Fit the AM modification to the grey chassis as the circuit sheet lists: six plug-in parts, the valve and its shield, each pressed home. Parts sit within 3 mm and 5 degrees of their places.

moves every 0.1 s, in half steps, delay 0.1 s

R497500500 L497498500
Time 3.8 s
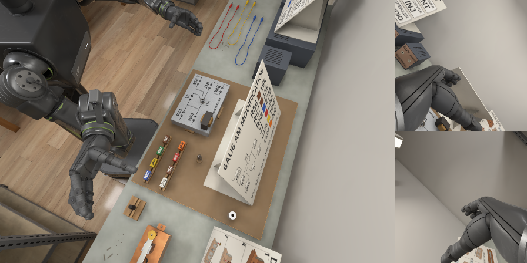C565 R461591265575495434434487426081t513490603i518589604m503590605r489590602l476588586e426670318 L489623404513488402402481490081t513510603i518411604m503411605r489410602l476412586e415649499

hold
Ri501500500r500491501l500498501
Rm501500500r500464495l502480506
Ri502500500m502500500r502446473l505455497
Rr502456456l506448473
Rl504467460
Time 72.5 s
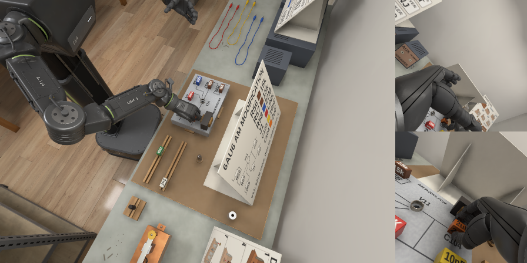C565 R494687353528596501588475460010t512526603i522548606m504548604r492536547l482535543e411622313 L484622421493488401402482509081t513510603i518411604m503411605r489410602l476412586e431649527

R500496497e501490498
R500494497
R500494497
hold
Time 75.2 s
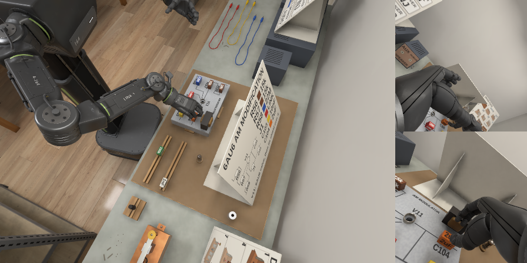C565 R494677352527596501588476460024t513521604i520558606m505557605r492534556l482533550e409617311 L485623420493488401402481509081t513510603i518411604m503411605r489410602l476412586e431649527

R500480466t500491500i500509500m500509500e486480488
R503478439504498498500i500509500m500509500
R507488416510498498500
R508496396513496498500
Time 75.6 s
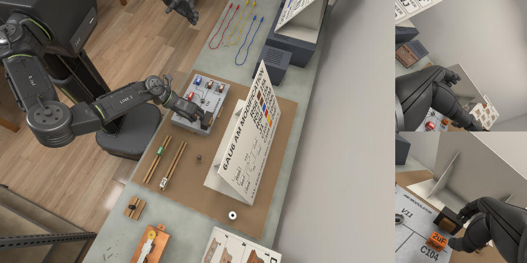C565 R495675344527596504589477460041t513513604i520566606m505566605r492534556l482533550e405614307 L485623420493488401402481509081t513510603i518411604m503411605r489410602l476412586e431650527

R510504384514496496500
R511506380514496496500e456492478
R510510382514496496500
R509510394511496496500
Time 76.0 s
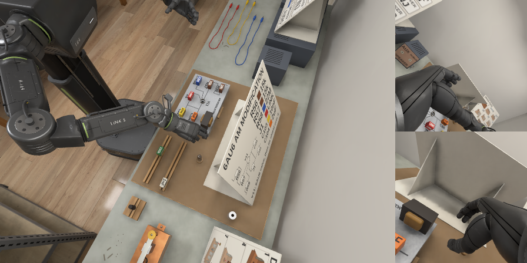C565 R497676324528595513589479460043t513512604i520567606m505567605r492534556l482533550e397613303 L485623420493488401402481509081t513510603i518411604m503411605r489410602l476412586e431650527

R506514410508496497500
R505522436505498497500
R503526457
R500522479
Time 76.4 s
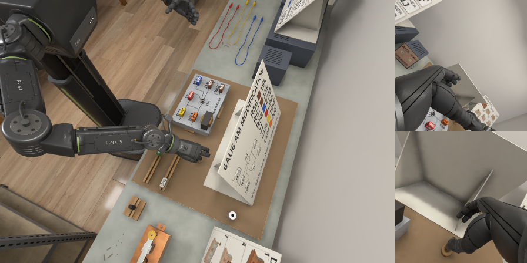C565 R498680311529594517590479461043t513512604i520567606m505567605r492534556l482533550e396614303 L485623420493488401402481509081t513510603i518411604m503411605r489410602l476412586e431650527

hold
hold
hold
hold
hold
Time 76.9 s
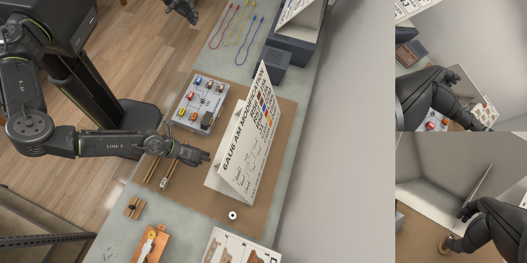C565 R499681310530594517590479461043t513512604i520567606m505567605r492534556l482533550e396615303 L485623420493488401402481509081t513510603i518411604m503411605r489410602l476412586e431650527

hold
R497500503
hold
R497498503
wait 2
R499512502t500506500i500495500m500495500
R499524502
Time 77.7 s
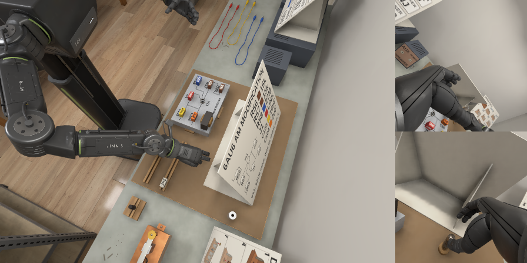C565 R499682310530594517590479461041t513513604i520566606m505566605r492534556l482533550e396615303 L485623420493488401402481509081t513510603i518411604m503411605r489410602l476412586e431650527

R497532503i500494500m500495500
R497532503t500504500i500494500m500495500
R499528502t500503500i500494500m500495500
R499526502t500503500i500494500m500495500
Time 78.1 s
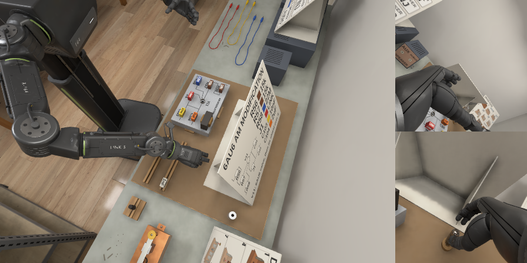C565 R499687310530594517590479461028t513519604i520558606m505559605r492534556l482533550e397619304 L485623420493488401402481509081t513510603i518411604m503411605r489410602l476412586e431650527

R499520502t500503500i500494500m500495500
R499516502t500503500i500494500m500495500
Rt500504500i500494500m500495500
Rt500504500i500493500m500495500
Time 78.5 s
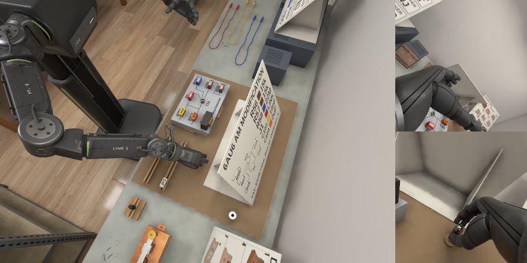C565 R499691310530594517590479461018t513522604i520551606m505553605r492534556l482533550e398621304 L485623420493488401402481509081t513510603i518411604m503411605r489410602l476412586e431650527

Rt500504500i500493500m500495500
Rt500504500i499493499m500495500
Rt500499500i499498499m500497500
R497500500t500505499i499496499m500499499
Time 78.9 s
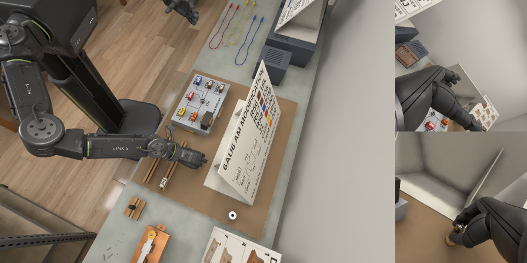C565 R499691310530594517590479461012t513523605i520546606m505549606r492534556l482533550e398621304 L485623420493488401402481509081t513510603i518411604m503411605r489410602l476412586e431650527

Rt501511497i499495498m500498498r500500498l500500498
R497496500t501515496i499494498m500496498
R499482502t501513496m500495498r500500497l501500498
R499462502t501513497i498493498m500494498l501500498e503472497
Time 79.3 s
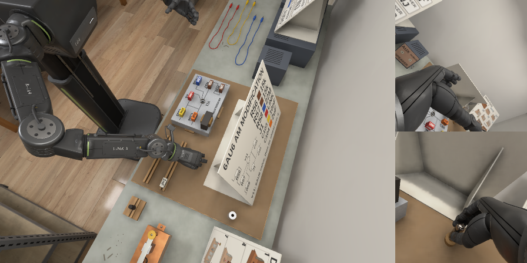C565 R499690310530594517590479461010t513525604i521546606m505549605r492534554l482533548e397621304 L485623420493488401402481509081t513510603i518411604m503411605r489410602l476412586e431650527

R497440503r500500498
R498424506i498493497r500500498l500500498
R497408519
R501402538t501513496r500500498l500500498
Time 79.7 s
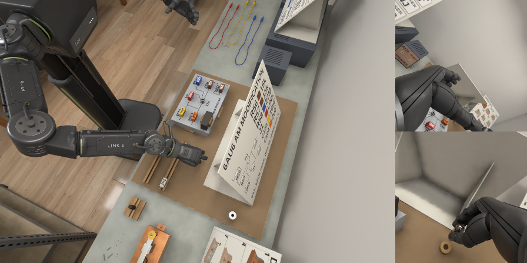C565 R499678311530594517589479461010t513525605i520545606m505549605r492534551l482533546e396613303 L485623420493488401402481509081t513510603i518411604m503411605r489410602l476412586e431650527

R504416569e506460502
R504440596i498494498r500500498l500501498
R506470616
R506490624r499501498
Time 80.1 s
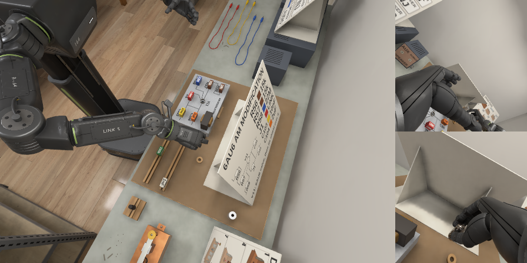C565 R500667325530594517589479461010t513525605i520546606m505549605r492534549l482534544e397608303 L485623420493488401402481509081t513510603i518411604m503411605r489410602l476412586e431649527

R506502627
R506506627e559508533
R506508627
R506506627r500501499l500501499
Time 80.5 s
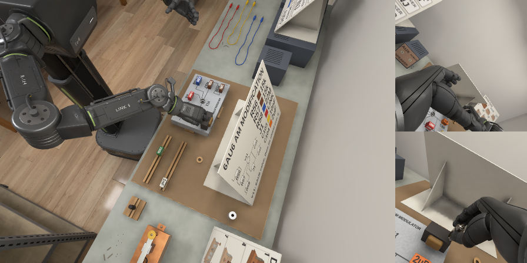C565 R501668347530594517589479461010t513525605i520546606m505549605r491535548l482534544e406610308 L485623420493488401402481509081t513510603i518411604m503411605r489410602l476412586e431649527

R506510624
R504516615e566518555
R503526595e554516547
R502534571 Le503500500
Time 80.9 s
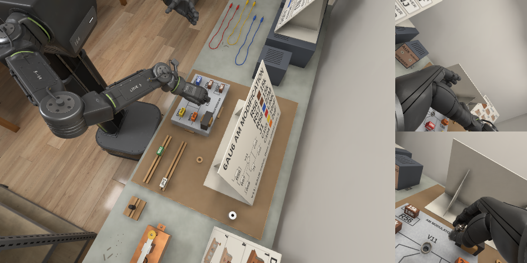C565 R503670367530594517589479461010t513525605i520546606m505549605r491536547l482535543e417613317 L485623420493488401402481509081t513510603i518411604m503411605r489410602l476412586e431649527

R500540543
R500538521
R496530507
hold
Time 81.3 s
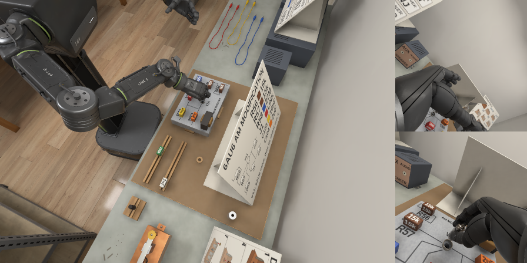C565 R503677372530594517590479461010t513525605i520546606m505549605r491536547l482535543e421616321 L485623420493488401402481509081t513510603i518411604m503411605r489410602l476412586e431649528

hold
hold
R498498499
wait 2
R497498497
R498498496
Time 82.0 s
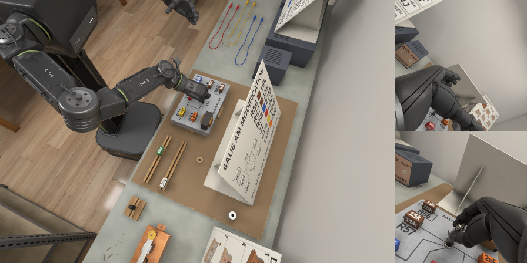C565 R503678372530594517590479461010t513525605i520546606m505549605r491536547l482535543e421617321 L485623420493488401402481509081t513510603i518411604m503411605r489410602l476412586e431649528

hold
hold
hold
R493502505490502496500
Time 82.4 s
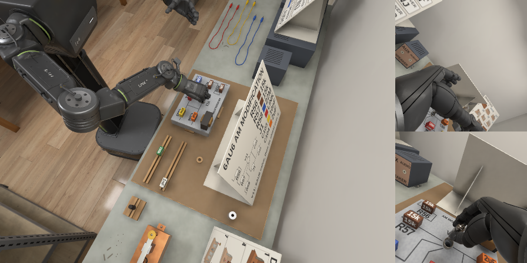C565 R503678372530594517590479461010t513525605i520546606m505549605r491536547l482535543e421617320 L485623420493488401402481509081t513510603i518411604m503411605r489410602l476412586e431649528

R489508509481502494500
R485512511478502486500
R488512508483500480500
R489508504490500484500
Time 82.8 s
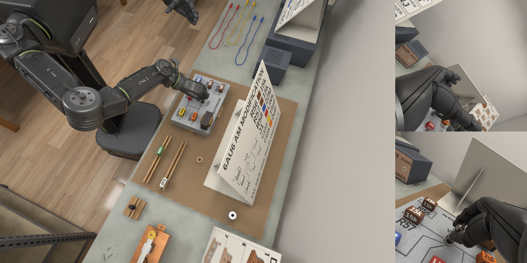C565 R502679373536593506587469463010t513525605i520546606m505549605r491536547l482535543e422619322 L485623420493488401402481509081t513510603i518411604m503411605r489410602l476412586e431649528

R490506502
R492502501
R493502502502500501500
R497502500503500508500t502513496i499494498m499493497
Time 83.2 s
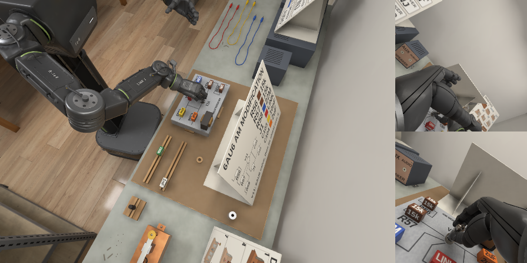C565 R501680373539592505586465463010t513525605i520546606m505549605r491536547l482535543e422621322 L485623420493488401402481509081t513510603i518411604m503411605r489410602l476412586e431649528

R501502498507500514500
R505502497507500519500t502511497i499495498m500494497
R507504495509500521500t501509497i499496498m500495497
R508502497509500521500i499496499m500495498
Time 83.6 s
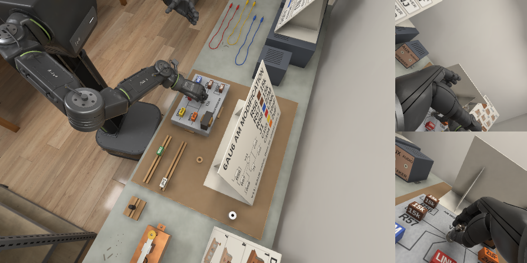C565 R502681373530595509589475462010t513525604i521546606m505549605r491536547l482535543e422619323 L485623420493488401402481509081t513510603i518411604m503411605r489410602l476412586e431649528

R507502495507500517500
R503502497505500510500i499496499
hold
hold
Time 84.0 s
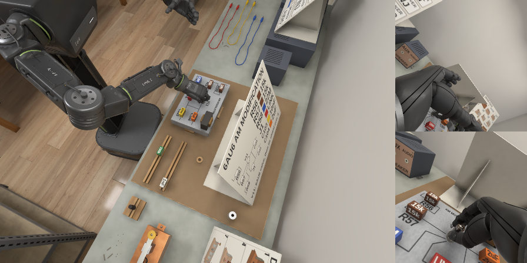C565 R503682373523597512591483461010t513525604i521546606m505549605r491536547l482535543e423618323 L485623420493488401402481509081t513510603i518411604m503411605r489410602l476412586e431649528

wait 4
R497498500
hold
hold
R499502502t501513496i498494498m500493497
